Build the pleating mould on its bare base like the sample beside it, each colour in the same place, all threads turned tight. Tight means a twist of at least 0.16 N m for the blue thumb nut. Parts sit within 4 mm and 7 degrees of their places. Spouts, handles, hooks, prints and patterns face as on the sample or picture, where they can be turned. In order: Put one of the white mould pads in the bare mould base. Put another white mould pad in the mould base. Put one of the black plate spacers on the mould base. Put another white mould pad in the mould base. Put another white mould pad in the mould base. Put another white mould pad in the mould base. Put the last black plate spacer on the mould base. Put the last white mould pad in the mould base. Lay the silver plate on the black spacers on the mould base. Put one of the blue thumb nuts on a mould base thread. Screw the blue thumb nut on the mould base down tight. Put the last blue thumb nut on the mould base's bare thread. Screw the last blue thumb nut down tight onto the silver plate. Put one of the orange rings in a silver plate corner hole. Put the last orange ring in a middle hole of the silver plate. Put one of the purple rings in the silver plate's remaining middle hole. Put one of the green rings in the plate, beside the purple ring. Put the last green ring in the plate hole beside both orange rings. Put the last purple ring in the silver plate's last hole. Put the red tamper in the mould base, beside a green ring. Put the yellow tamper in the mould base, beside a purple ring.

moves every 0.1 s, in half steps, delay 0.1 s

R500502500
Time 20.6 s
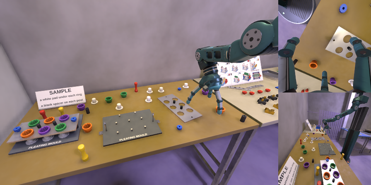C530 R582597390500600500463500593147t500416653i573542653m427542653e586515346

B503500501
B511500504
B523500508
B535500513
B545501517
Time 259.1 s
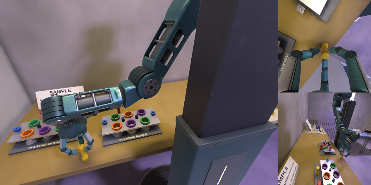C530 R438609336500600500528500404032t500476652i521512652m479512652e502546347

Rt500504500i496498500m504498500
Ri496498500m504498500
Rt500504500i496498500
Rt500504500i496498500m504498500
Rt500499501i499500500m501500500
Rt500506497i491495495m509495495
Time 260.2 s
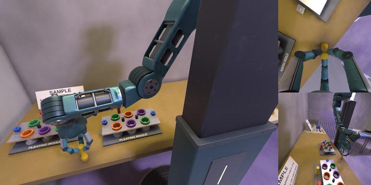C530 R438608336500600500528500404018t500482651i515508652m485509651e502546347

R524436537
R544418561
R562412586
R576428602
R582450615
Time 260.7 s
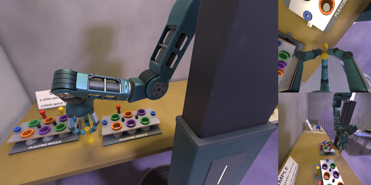C530 R448590350499600500528500404018t500482651i515508652m485509651e514554357

R585476618
R585492620
R585502618
R585504618
R584510617
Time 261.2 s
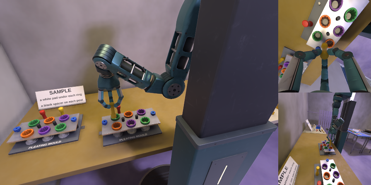C530 R470585380500600499528499404018t500482651i515508652m485509651e535559367

R581518612
R569536596
R556554578
R538566553
R522566532
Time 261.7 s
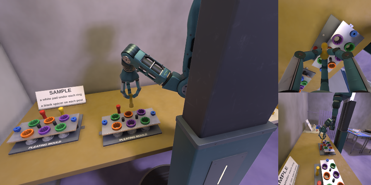C530 R486591403500600499528499404018t500482651i515508652m485509651e548560366

R509552513
R501534504
R499516502
R500508500
hold
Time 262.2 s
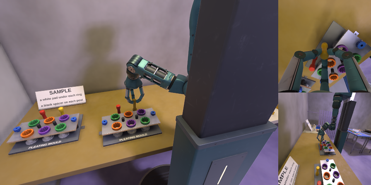C530 R489601407500600500528500404018t500482651i515508652m485509651e553560364

hold
hold
hold
R499506502
R499510502
R500512500
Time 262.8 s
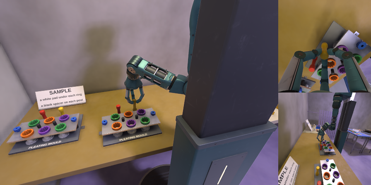C530 R489602407500600500528500404018t500482651i515508652m485509651e553559364

R500514500
R500514500t500517491i478487486m521487487
R500514500
R500514500
R500514500
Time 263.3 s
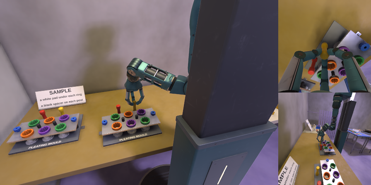C530 R489605407500600500528500404018t500482651i515508652m485509651e553559364

R500514500
R500510500
R500506500
hold
hold
R500504500t500512494i484490491m515491492
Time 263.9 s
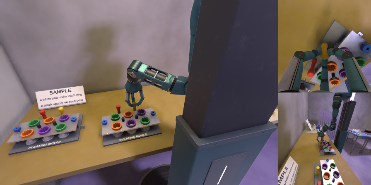C530 R489607407500600500528500404019t500482652i515509652m484509652e553559363

R500502500t500504499i495497498m505497498
Rt500499500i501500500m499500500
Rt500499500i501501500
Rt500498500i501501500m499501500
Rt500498500i502501500m498501500
Rt500493500i507504500m494503500
R500500500t500497500i504502500m497502500
R500492500t500493500i507504500m494504500
R500480500t500489500i509505500m490506500
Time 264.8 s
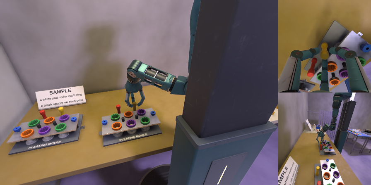C530 R489607407500600500528500404032t500475652i521512652m479512652e553559363

R500456500t500484500i514508500m486508500
R500436500t500482500i516509500m484509500
R500424500t500483500i516509500m484509500
R500422500
R500422500
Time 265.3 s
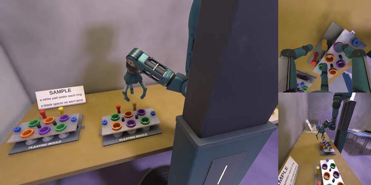C530 R489592407500600500528500404076t500452652i540523652m460523652e551560365

R498426499
R498446499
R500468500
R502486501
hold
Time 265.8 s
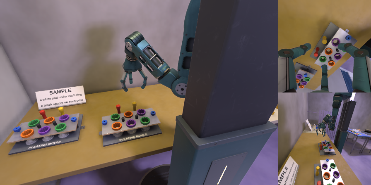C530 R489577407500600500528500404085t500449652i544525652m456525652e543560368

R500502500
hold
hold
hold
hold
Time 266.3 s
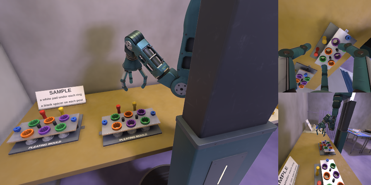C530 R489577407500600500528500404085t500449652i544525652m456525652e542560369

hold
hold
hold
hold
hold
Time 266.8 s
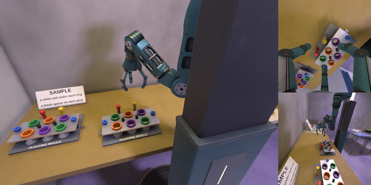C530 R489577407500600500528500404085t500449652i544525652m456525652e542560369

done
